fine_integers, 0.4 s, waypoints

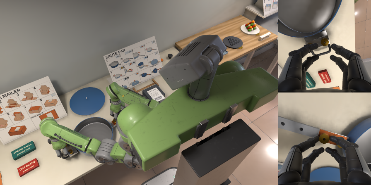R 498 136 886, 0 0 -100, -41 91 0, 25, tips 19 -20 147, 18 21 147, -18 9 147, -18 -8 147. L 418 507 918, 0 0 -100, -97 25 0, 33, tips 18 24 146, 18 -25 146, -18 -24 147, -18 24 147. Base. Camera -262 354 2041, 57 -28 -77, -48 -88 -3
49774,13570,88574,-6554,30716,40,2527,1852,-2047,14713,1842,2080,14674,-1842,912,14660,-1842,-849,14674,41827,50667,91786,19184,-24856,27,3294,1849,2422,14639,1842,-2472,14618,-1842,-2366,14671,-1842,2391,14671,0,0,0

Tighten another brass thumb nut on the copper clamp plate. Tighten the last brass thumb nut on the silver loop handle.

49970,13007,88544,-1610,31381,36,497,1847,542,13519,1842,-1282,12954,-1842,-2370,12600,-1842,2421,12617,41833,50668,91780,19184,-24856,26,3237,1849,2439,14639,1842,-2459,14643,-1842,-2293,14662,-1842,2403,14665,-1,5,0
